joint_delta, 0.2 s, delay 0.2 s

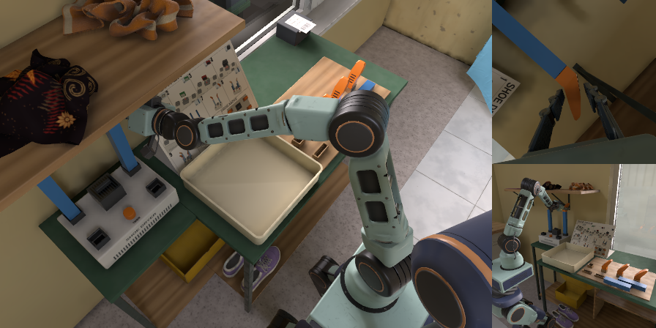R joints 16 27 36 99 25 -24 -3, 777 150 397, 97 17 -19, -4 83 55, 49. Torso joints 313. Base. Camera 96 402 1095, 36 -41 -84, -75 -66 0

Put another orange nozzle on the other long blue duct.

R525471519548481486529500 B500500500
